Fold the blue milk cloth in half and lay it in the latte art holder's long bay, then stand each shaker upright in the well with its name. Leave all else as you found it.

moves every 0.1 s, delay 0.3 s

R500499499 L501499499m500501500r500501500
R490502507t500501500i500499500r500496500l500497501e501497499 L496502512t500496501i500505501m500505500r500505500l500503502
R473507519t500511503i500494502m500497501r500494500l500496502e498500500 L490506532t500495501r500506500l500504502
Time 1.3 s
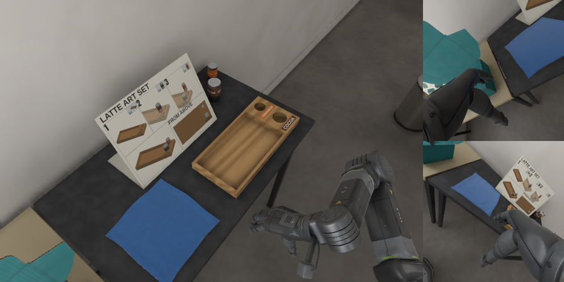C552 R538695326500600500418500558096t515488623i521606624m504606625r487607622l472604602e607676367 L464701277500600500582500442096t515512623i521394624m504394625r487393622l472396602e461679191

R462511528t500502501i500498501m500497500r500498500l500499501e491506500 L486510546500501500500t500492501i500507501m500505500r500505500l500507504
R460512530t500505501i500494501m500495500r500495500l500499501 L484511550t500493500i500506500m500505500r500505500l500503502
R460511529501501501500t500502500i500497500m500491500r500495500l500495503 L484510550t500490500i500510500m500510500r500510500l500506503
R460511528t500504500i500493500m500495500l501493503 L486510548501501501500t500495500i500504500m500511500r500505500l501503502
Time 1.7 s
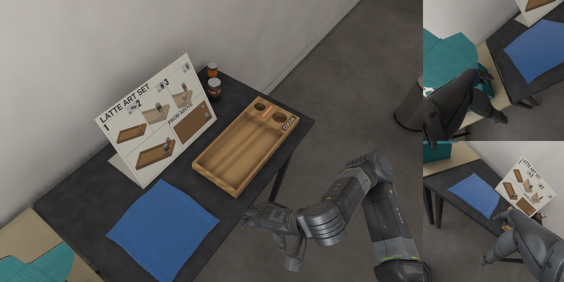C552 R529698333501600499418501558094t515494625i521602625m504604626r488602622l472601604e605676367 L460704289500600500581499442092t515507624i521400625m504399625r488399622l472400605e461680201

R459511528t500509500i500496499m500492500r500495500l501492504 L486509548t500494500i500507500m500512500r500508500l501507503
R459511528t500508500i500496498r500495500l500497501 L485510548t500493500i500505500m500505500r500505500
R459511528i500494499m500490500r500495500l500495502e478504497 L484510549t500488500i500510500m500507500r500511500l500509502
R459511528500501501500t500504499i500498500m500495500r500495500l500495502 L484510548501501501500t500489500i500510500m500505500r500511500l500510501
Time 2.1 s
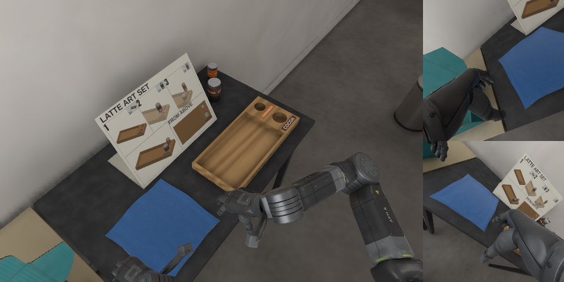C552 R511703346501600500419501558083t515497626i521593627m504597626r488597622l473595607e597680367 L453709310500600499581499441073t515498624i521408626m504411625r488407622l473407608e465681219

R460510528t500508499i500496500m500495500r500491500l500492502 L489506535t500496500i500504500m500505500r500505500l500504500
R459510528501501501500i500496500m500495500r500495500 L495502515t500497500i500504500m500505500r500504500l500502499
R459510528t500509500i500490500m500494500r500492500l500496500 Lt500496500m500502500r500502500l500502500
R459511527t500504500i500491500m500495500l500497499 L500498497t501484498i500509499m500504499
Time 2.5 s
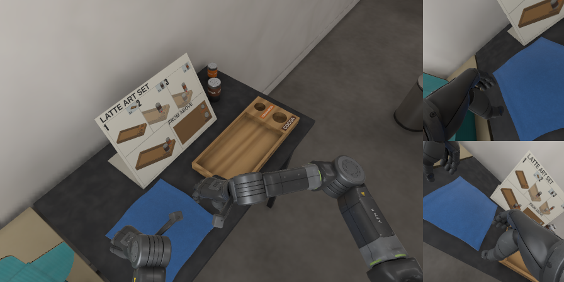C552 R493708359501600499419501559068t515506625i521589626m504588626r488589622l472588609e586682365 L447713330501600499580499440053t515487624i521419626m504418625r488419622l473417610e473681237

R470508520t500503500i500496500m500495500r500495500l500497500 Lt500499500i500502500m500501500
R487503509t500503500i500499500m500498500r500496500l500497500 Li500499500m500501500
Rt501512498i500495499m500496499
Rt500501500i500499500m500498500
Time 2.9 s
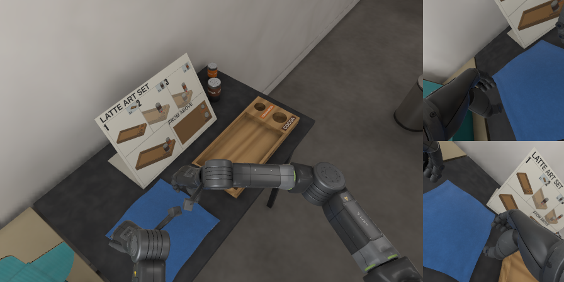C552 R477713370501600499420501559052t515514624i521579626m504582626r488581622l473583609e574684360 L446713330500600500580500440039t516477624i521425625m504422625r488421622l473419610e473681238

R500499498t500505499i500496499m500496499
Rt499494501i500502500m500499500
hold
R500498497 L500498498
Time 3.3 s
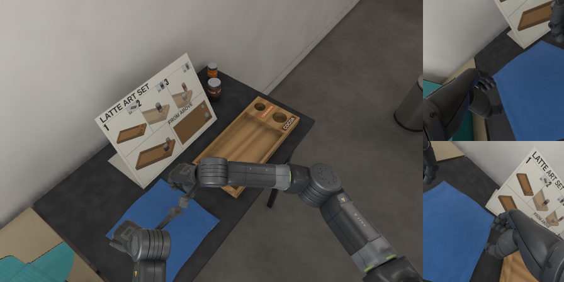C552 R476713371500600500420500559044t515519624i521577625m504578625r488579622l473581609e573684360 L447713331500600500580500440048t515484624i521422625m504421625r488421622l473419610e473681238

Rm500501500
hold
R500498498
hold
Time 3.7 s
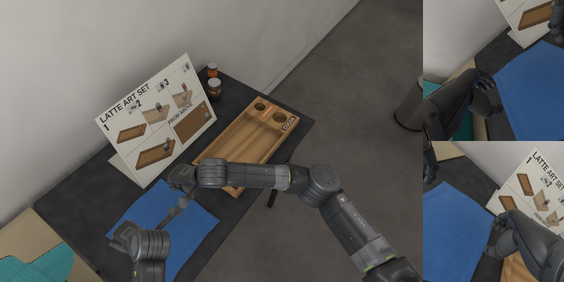C552 R476713370500600500420500559048t515515625i521578625m504578625r488579622l473581609e573684360 L446713330500600500580500440048t515484624i521422625m504421625r488421622l473419610e473681238

R500500499e498497499 L500501499
R500513499 L500513499
R500527500 L501528499e499513498
R501536500 L501537499e498517498
R500533500 L500534499
R500525500 L500526499
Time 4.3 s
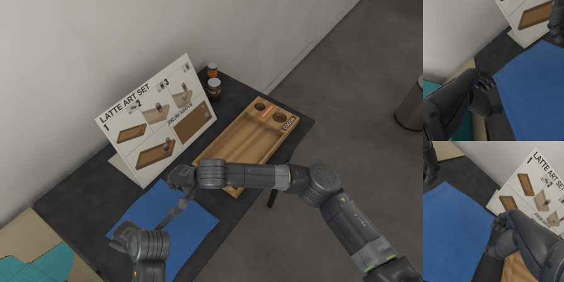C552 R476717370500600500420500559048t515515625i521578625m504578625r488579622l473581609e574686360 L446717331500600500580500440048t515484624i521422625m504421625r488421622l473419610e473684237

R501518499 L501518499
R501511499 L501511498
R501509498 L501508498
R500504499 L500504498
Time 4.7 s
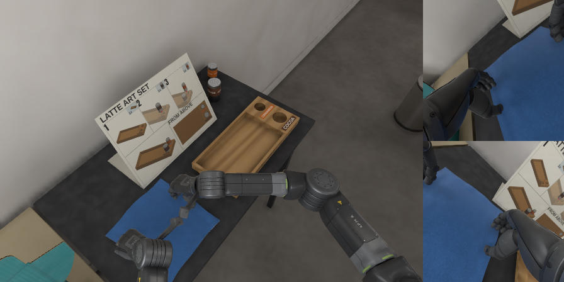C552 R476730371500600500420500559048t515515625i521578625m504578625r488579622l473581609e575692360 L446731331500600500580500440048t515484624i521422625m504421625r488421622l473419610e473690236

R500501499
L500502499
hold
Rt501503499i500498500m500498500r500498500l500499500 Lt500498500i500502500m500502500r500502500
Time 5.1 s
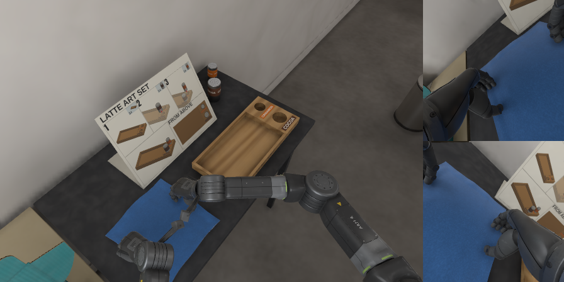C552 R476734371500600500420500559048t515515625i521578625m504579625r488579622l473581609e575693360 L446733331499600500580501440048t515484624i521422625m504421625r488421622l473419610e473691236

Rt501506500i500495500m500496500r500495500l500496500 Lt500495500i500505500m500504500r500505500l500503500
Rr500495500
Ri500495500m500495500r500495500l500496500 Li500505500m500504500r500505500
Rt500505500i500495500m500495500r500495500l500496500 Li500505500m500505500r500505500l500503500
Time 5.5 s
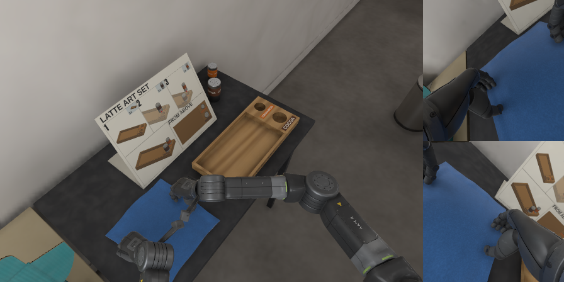C552 R476734371500600500420500559046t515517624i521577625m504578625r488577622l472580609e575693360 L446733331499600500580501440047t515485624i521423625m504422625r488423622l473420610e473691236

Ri500495500r500495500l500496500 Lt500495500i500505500r500505500
Rt500506500i500495500m500495500r500495500l500496500 Lt500499500i500506500m500505500r500505500l500503500
Ri500494500m500495500r500495500l500495500 Li500506500m500505500r500505500l500503500
Rt500506500i500494500m500495500r500495500l500495500 Li500507500m500505500r500505500l500503500
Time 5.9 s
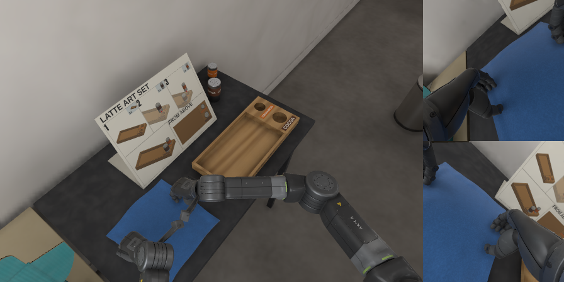C552 R476734371500600500420500559038t515520625i521573626m504573625r488570622l472574609e575693360 L446733331499600500580501440043t515484625i521426626m504426625r488429622l473424610e473691236

Rt500507500i500494500m500495500r500495500l500495500 Li500508499m500505500r500505500l500503500
Rt500507500i500493500m500495500r500495500l500495500 Li500504499m500505500r500505500l500504500
Rt500508499i500493499m500495500r500495500l500494500 Lm500505500r500505500l500504500
Rt500509499i500492499m500494500r500494500l500494500 Lm500506500r500505500l500504500
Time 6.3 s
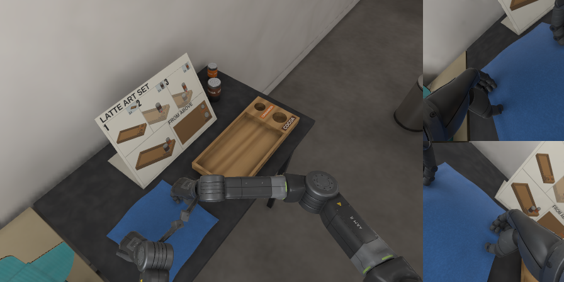C552 R476734371500600500420500559031t515523625i521568626m504569625r488564622l472568609e575693360 L446733331499600501580501440041t515485625i521428626m504430625r488435622l473427610e473691236

Rt500509499i500492499m500494500r500494500l500494500 Lr500505500l500505500
Rm500494500r500494500l500494500 Lt500496500m500502499r499500500l500505500
Rt500506500i500494500m500494500r500494500l500494500 Lt500491499i500504499m500503498r500497500
Rt500506500i500494500m500494500r500494500l500494500 Lt501487498i500506499m500504498
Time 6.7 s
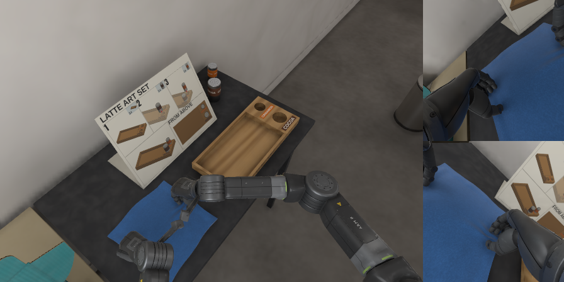C552 R476734371500600500420500559017t515530625i521561626m504563626r488558622l472561609e575693360 L446733331499600501580501440038t515485625i521430626m504433626r488441622l473432610e473691236

Rt500507499i500494499m500494499r500494500l501494500 Lt501485498i500507499
Rt500509499i500493499m500493499r500494499l501494500 L500502498t501487498i500507499m500504499r500501500l500501500
Rt500504499i500493499m500493499l501495500 Lt500491499i500506499m500504500l500502500
Ri500495499 Lt500493499i500506499m500504500r500503500l500503500
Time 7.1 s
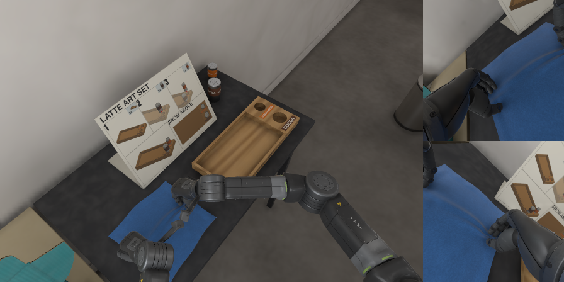C552 R476733371499600500420499559008t515534626i521556626m504557626r488551622l472554610e575693360 L446733331499600500580501440027t515477624i521433625m504436625r488438622l473436610e473692236

Ri500499499m500493499 Lt500494499i500506499m500504500r500503500l500503500
Rt500508498i500496499m500498499 Lt500494499i500506499m500504499r500503500l500503500
Rt500513497i499494498m500497498 Li500506499m500504499r500503500l500503500
Rt501517495i499491497m500496497 Lt500495499i500506499m500504499r500503500l500503500
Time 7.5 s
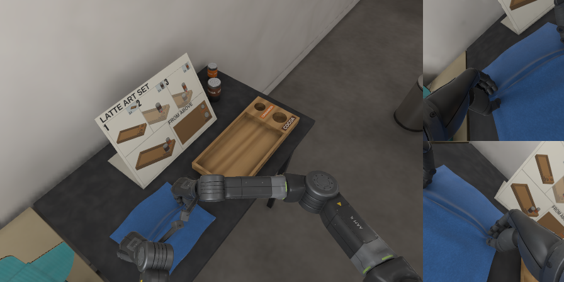C552 R476733371499600500420499559006t515533626i521553626m504553627r487548622l473549610e575693360 L446734331499600501580501440016t516469623i521437625m504439625r488441622l473439610e473692236

Rt501519494 Lt500495499m500504500l500503500
Ri500491497 Lt500495499i499506499m500504500r500502500
Lt500495499r500502500l500502500
Ri499491497 Lt500495499i499506499m500503500r500502500l500502500
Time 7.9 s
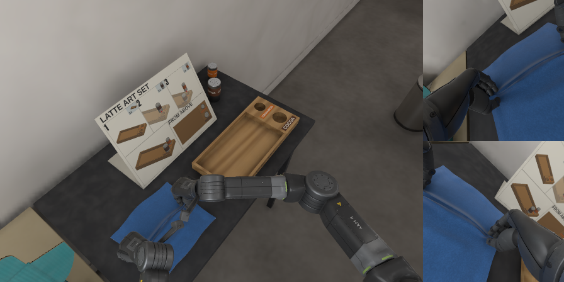C552 R476733371499600500420500559004t515534626i521553626m503553626r487548621l473549610e575693360 L446734331499600501580501440010t516466623i521440625m504442624r488445622l473443610e473692236

R501500499 L501499498t500495499i500505499m500504500r500502500l500502500
R502497499 L500497498t500494498i500506498m500504499r500502500l500502500
R502489500 L500489497m500504499r500503500l500502500
R503479501m501495498 L500479496t499494499i500506499m500504499l500502500
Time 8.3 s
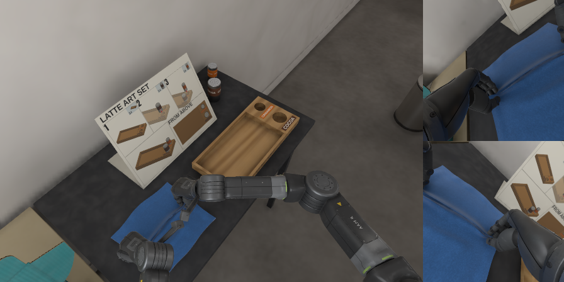C552 R476733371499600500420500559004t515535626i521553626m503553626r488548621l473549610e575693360 L446733331499600500580501440006t517464623i520443625m504444625r488447622l472445610e473691236

R502466501e497482500 L499466496i500505499
R502456500e495477499 L499457497l500501500
R501450499e493476497 L499450498t499493498i500506498m500503499r500502500l500503500
R501447500e491475496 L499447498m500504499
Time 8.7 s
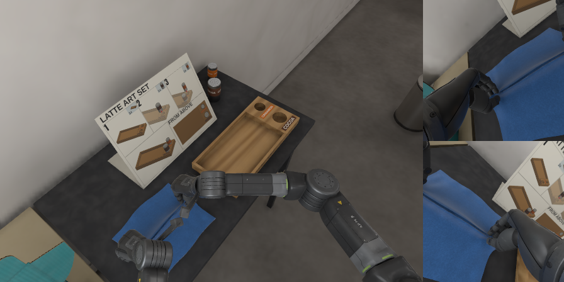C552 R476725371500600500420500559003t515535625i521553626m504553626r488547621l473549610e575689361 L446725330500600500580500440002t517463623i521445625m504447625r488450622l472447610e472688236

R501446500 L500446498
R501447499 L500448498r500501500
R501464499 L500466498t499492498r500501500
R501485499 L500486498
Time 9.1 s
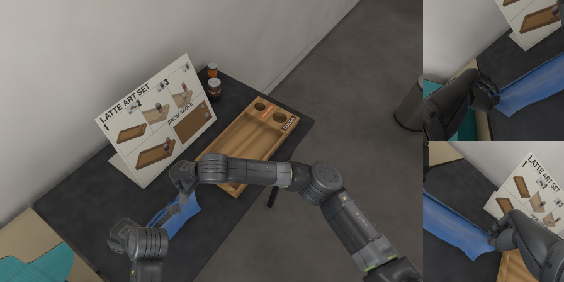C552 R476704371500600500420500559003t515535625i521553626m504553626r488547621l473549610e572678359 L446703330500600500580500440001t517463623i521445625m504449625r488451622l472450610e474676239

Li499506498
Li499507498m500504498r500501500l500501500
hold
Lt499492497
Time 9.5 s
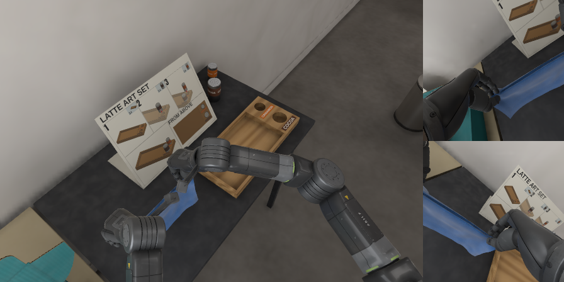C552 R477695371500600500420500559003t515535625i521553626m504553626r488547621l473549610e571674358 L446695330500600500580500440001t517463623i521445625m504448625r488452622l472450610e476671240

L500499497t499491497i500507498
hold
hold
Lm501504498
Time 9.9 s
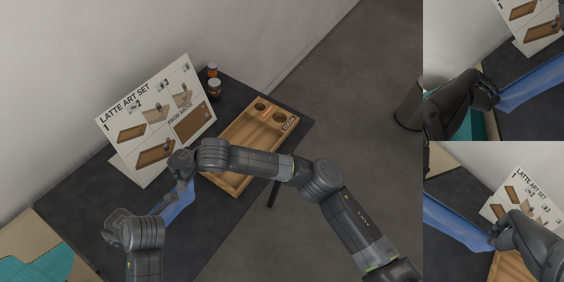C552 R477695371500600500420500559003t515535625i521553626m504553626r488547621l473549610e571674358 L446695330500600500580500440001t517463624i521446625m503449625r488453622l472451610e476671240

B501497500
Li499507498 B502489499
B505479498
B507469497
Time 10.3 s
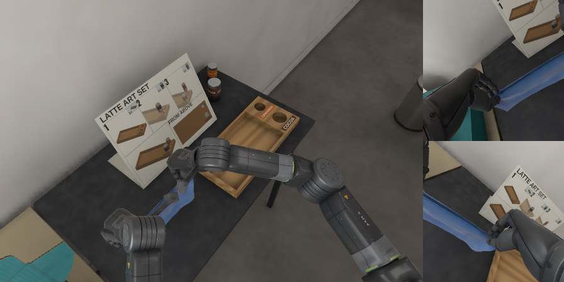C552 R477695371500600500420500559003t515535625i521553626m504553626r488547621l473549610e571674359 L446695330500600500580500440001t517463624i522446626m504449625r488453622l472451610e476671240

Lt499490497i499507497 B509460496
Lm500504499 B511452496
B512446495
B513441495
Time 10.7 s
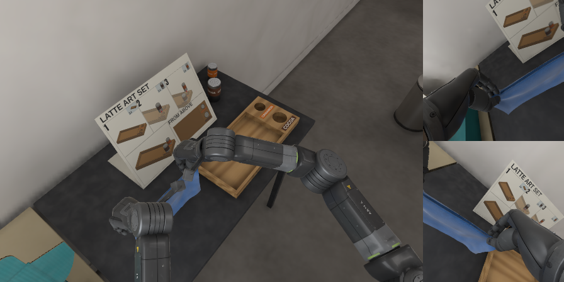C552 R483695384500600500420500560003t515535625i521553626m504553626r488547621l473549610e577674371 L452695343500600500579500439001t517464624i521447626m504449625r488453622l472451610e481671254

B513439494
Lm500504498 B513439494
B513440495
B513443495
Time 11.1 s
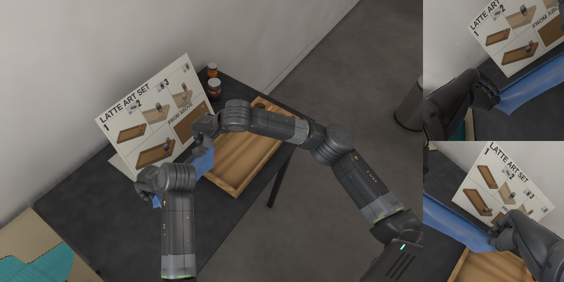C552 R495695410500600500421500561003t515535625i521553626m504553626r488547621l473549610e589674395 L464695370500600500579500438000t517464624i521447626m504450626r488453622l472451610e492671279

B512449495
B510455496
B508463497
B506472498
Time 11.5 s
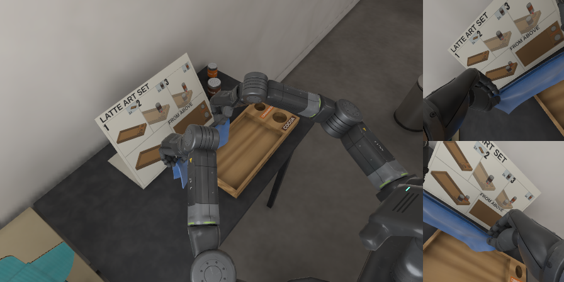C552 R509695436500600500422500563003t515535625i521553626m504553626r488547621l473549610e602674419 L477695396500600500577500437000t517464624i521447626m503450626r488453622l472451610e502671304

B504482498
B502492499
hold
hold
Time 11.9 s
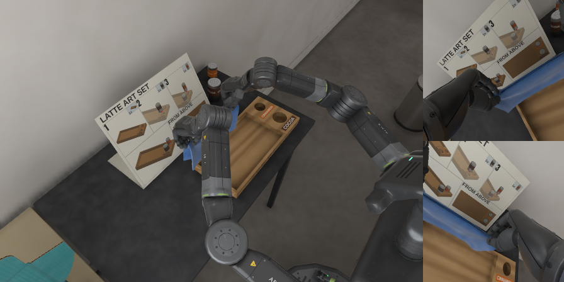C552 R515695449500600500422500563003t515535625i521553626m504553626r488547621l473549610e608674431 L483695409500600500577500436000t517464624i521447626m503450626r488453622l472451610e508671317

hold
hold
hold
hold
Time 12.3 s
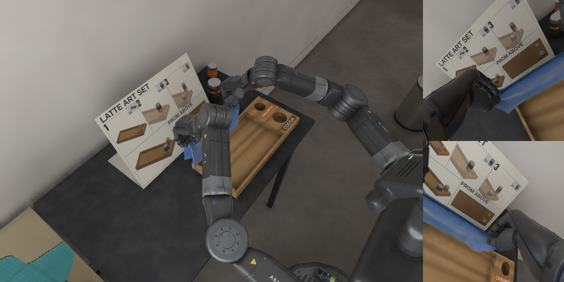C552 R515695448500600500422500563003t515535625i521553626m504553626r488547621l473549610e609674431 L483695408500600500577500436000t517464624i521447626m503450626r488453622l472451610e508671317

hold
hold
R500498498 L500499498
hold
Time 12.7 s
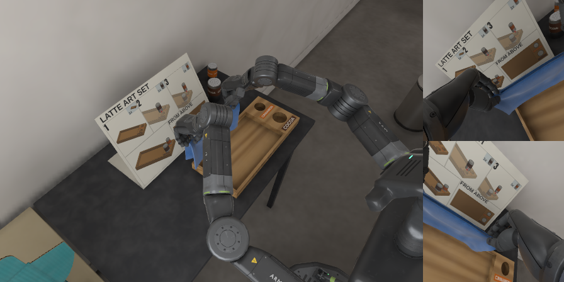C552 R515695449500600500422500563003t515535625i521553626m504553626r488547621l473549610e609674431 L483695409500600500577500436000t517464624i521447626m503450626r488453622l472451610e508671318

R501499499
hold
hold
hold
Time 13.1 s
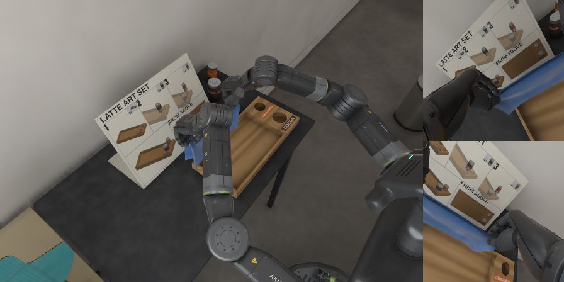C552 R515695448500600500423500563003t515535625i521553626m504553626r488547621l473549610e609674431 L483695409500600500577500436000t517464624i521447626m503450626r488453622l472451610e509671318

hold
hold
hold
hold
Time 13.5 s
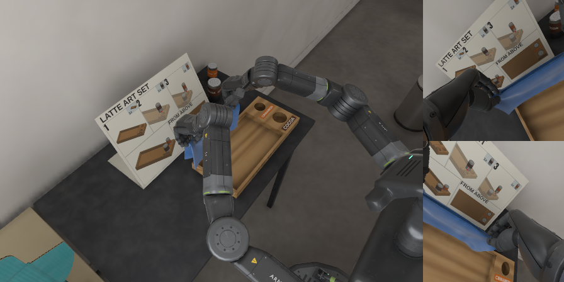C552 R515695448500600500423500563003t515535625i521553626m504553626r488547621l473549610e609674431 L483695409500600500577500436000t517464624i521447626m503450626r488453622l472451610e509671318

hold
hold
R521498490 L522499489
R542498481500499500500 L543499479
R552498478 L552498475500499500500
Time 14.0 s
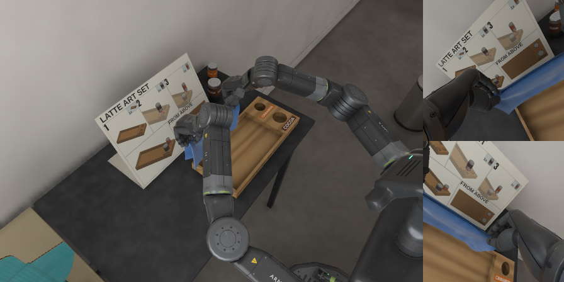C552 R515695448500600500423500563003t515535625i521553626m504553626r488547621l473549610e609674431 L483695409500600500577500436000t517464624i521447626m503450626r488453622l472451610e509671318

R553499477e544505511 L552497475e493501490
R552500477e543503508 L550499476500499499500e496497493
R550500478500499499500e541503505 L549499476e498487493
R549500478e540503503 L549500476499499499500e501477493
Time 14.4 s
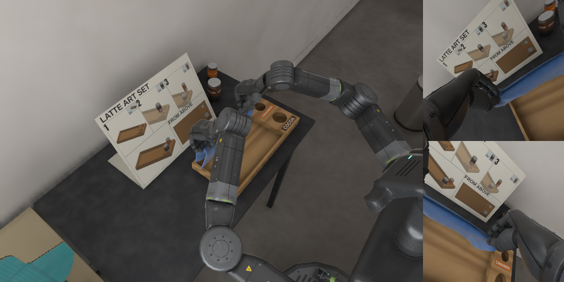C552 R532695441499600500422499563003t515535625i521553626m504553626r488547621l473549610e627677437 L500695401499600501578501437000t517464624i521447626m503450626r488453622l472451610e504673311

R547501479e539503501 L547501477e504474496
R539506484 L538506482e504481498
R527512490 L527512488e503493502
R510519499 L510519497499499499500e501505504
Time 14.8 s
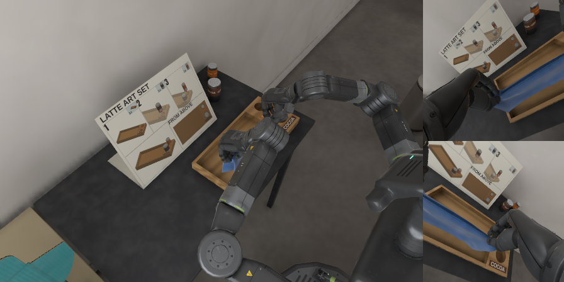C552 R553695432499600501422499562003t515535625i521553626m504553626r488547621l473549610e645678438 L522695392500600501578501438000t517464624i521446626m503450626r488453622l472451610e504665308

R496524507 L495523505
R485525513500499499500 L484525512500500500500
R478526518 L477527517
R474525520 L473525520
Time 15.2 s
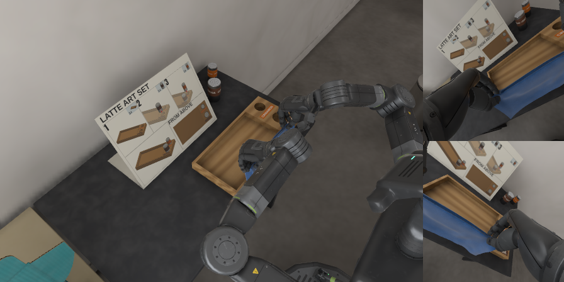C552 R562701430499600500421499562003t515535625i521553626m504553626r488547621l473549610e652681438 L530701389500600500579500439000t517464624i521447626m503450626r488453622l472451610e504666309

R472524521 L471523521
R472524522 L471523521
R472523522 L471523520
R473522521 L471522520
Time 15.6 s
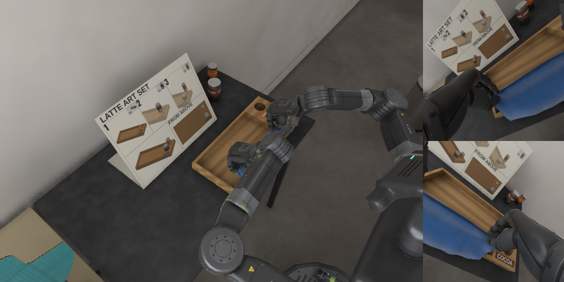C552 R552713438500600500421500561003t515535625i521553626m504553626r488547621l473549610e645686439 L520713397500600500579500438000t517464624i521447626m503450626r488453622l472451610e504673311

R474521521e478506499 L472521520
R475520520 L474520518
R478516518 L477517516
R486510510 L484510509
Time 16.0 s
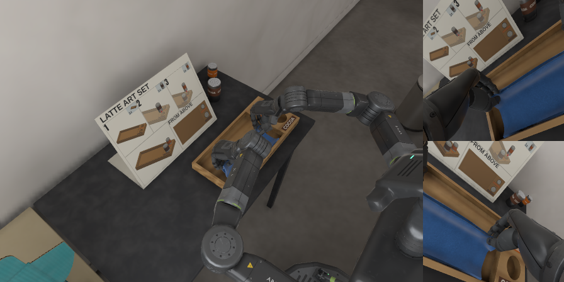C552 R540723447500600500421501561003t515535625i521553626m504553626r488547621l473549610e636690438 L508723407500600500579500438000t517464624i521447626m503450626r488453622l472451610e506680315

R496503503 L494503502
hold
hold
Rt501517495
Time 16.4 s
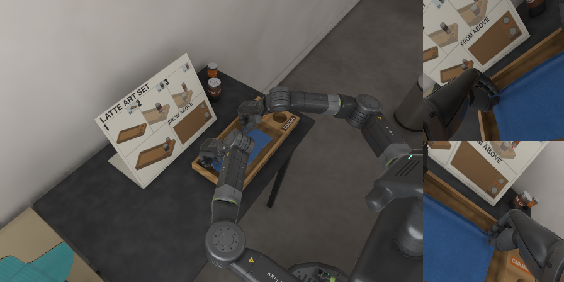C552 R532729453500600500421500561003t515535625i521553626m504553626r488547621l473549610e630692438 L501729413500600500579500438000t517464624i521447625m503450626r488453622l472451610e507683318

R500500500t501512496i500496498m500499498r500504501l499504500 Lt499493498i500503499m501500499r500496500l499496500
Rt500503498i500507500m500505499r500511501l497511501 Lt499501500i500496500m500492500r500489501l499489500
Rt500496499i500509499m500509499r500516501l499515500 Lt498506501i500491500m500488500r500486501l499482501
Rt499494500i500509499m500509500r500511500l500513500 Lt498507501i500491500m500488500r500491500l500487500
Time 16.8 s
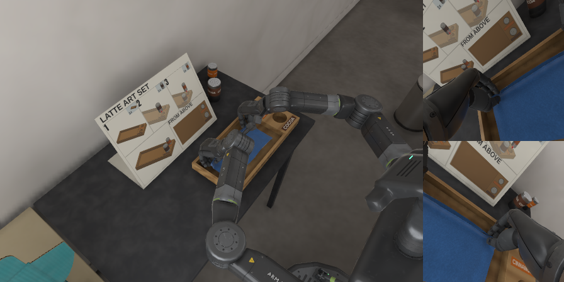C552 R532729453500600500421500561004t515535626i521553626m504554626r488548622l473549610e630692438 L501729413500600500579500438001t517464624i521446626m504450626r488452622l472451610e507683318

Rt499493500i500506499r500507499l501507499 Lt498507501i500493500m500493500r500493499l501494499
Rt499497500i500503500m500502500l501503499 Lt498505500i500497500r500496499l501498499
Rt500498500i499500500
Rt500500499i500499500
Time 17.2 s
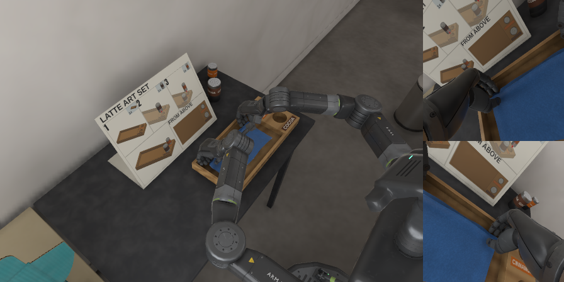C552 R532729454500600500421500561018t515531625i521563625m504563626r488562622l472565610e630692438 L500729412500600500579500438017t516469625i521437626m504437625r488439622l472435610e507683318

Rt500501500 Lt499502500
L500498499
R500497499 L499496500
R498494500t500498500i500502500m500502500r500502500l500503500 L498493501t500504500i500498500m500497500r500497500l500497500
R497488501t500497500 L497487501
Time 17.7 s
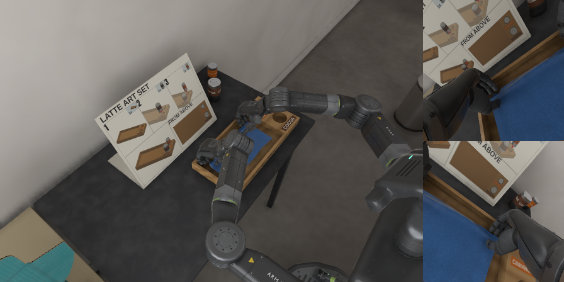C552 R532729453500600500421500561018t515530624i521563625m504563625r487564621l472566609e630692438 L500729412500600500579500438020t515471624i521436626m504437625r488436622l472434609e507683318

R496483502i500503500m500502500r500502500 L497481501t500502500i500497500m500496500r500497500
R497475503t500497500i500503500m500503500r500503500l500502500 L499472500t501500500r500498500l500498500
R501469505500500500500l500502500 L503466497t501501500i500497500m500497500r500497500l500497500
R508466507500499500500t500495500i500504500m500505500r500505500l500505500 L511465490t501506500i500492500m500493500r500492500l500492500e500480497
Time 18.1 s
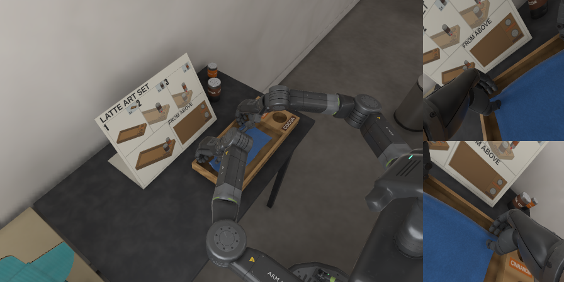C552 R531726454500600500421500561022t515529624i521565625m504565625r487565621l472568609e629690437 L499725413500600500579500438025t514475624i521435626m504434625r487434622l472431609e508681319

R517467511500498500500t500498500i500502500m500502500r500502500l500503500 L520467483t500502500i500497500m500498500r500497500l500497500e497480492
R527471516500498500500t500493500i500507500m500507500r500507500l500507500 L529471475t500506500i500494500m500494500r500494500l500494500e494484488
R534475521500497500500t500498500i500502500m500502500r500502500l500502500 L535475470t500502500i500499500m500498500r500498500l500499500e493487486
R538478523500496500500t500493500i500507500m500507500r500507500l500506500 L538479468t500507500i500493500m500493500r500493500l501493500e494488487
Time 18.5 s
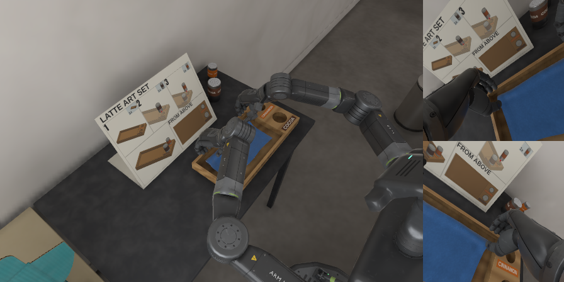C552 R533713457500600500420500560029t515525624i521569625m504569625r487570621l472572609e630685438 L502712411500600500579500438034t515477624i521429626m504429625r487428622l472426609e507673317

R541480525500496500500t500498500i500501500m500501500r500501500l500501500 L537481469t500511500i500489500m500489500r500489500l501489500e496488489
R542481526500497500500t500493500i500507500m500506500r500507500l500506500 L524488479t500516500i500484500m500485500r500485500l500486499
R539482524500497500500t500489500i500510500m500510500r500510500l500510500 Lt500516500i500484500m500484500r500484500l500487497
R524489514t500484500i500515500m500515500r500515500l501512500 Lt500511500
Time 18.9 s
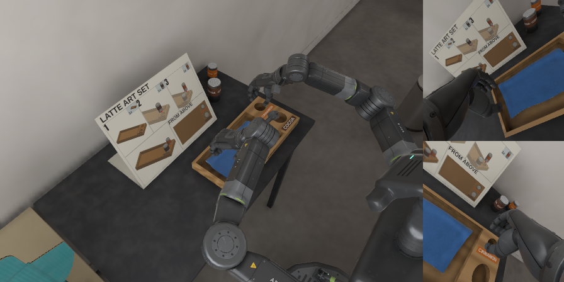C552 R548703467500600500417500557040t515520624i521574625m504575625r487575621l472577609e642682439 L517702399499600501579501438044t515482624i521424626m504424625r487423622l472421610e505667311

Rt500486500i500514500m500514500r500514500l501511499
R500498498 Ll500498499
R500498498l500504498 Ll500499500
hold
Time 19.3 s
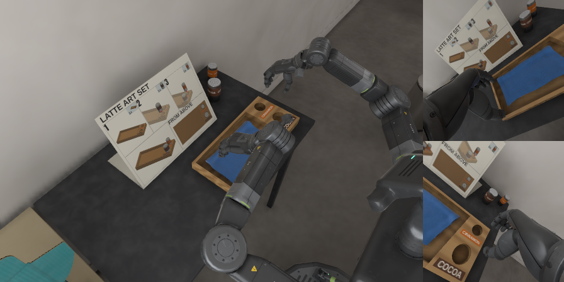C552 R561698475500600500416500554065t515507625i521587626m504587625r487588622l472589609e649681438 L521700396500600500579501438078t515500624i521406626m504406626r487406622l472406607e505666310

Rl499503499
R501498499 L501498499
R502498500 L502498499
hold
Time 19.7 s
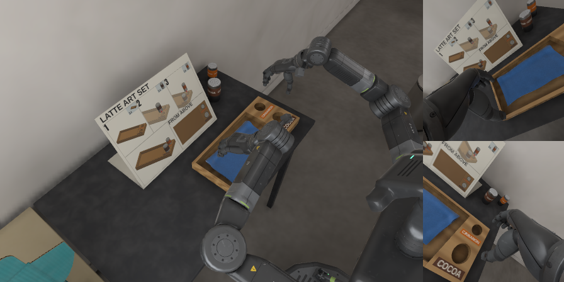C552 R561698475500600500416500554078t515501624i521593625m504593625r487594621l473591608e649681438 L521700396500600500579500438080t515501624i521406626m504406625r487405622l472404607e505666310

hold
R500498498
hold
B501499501
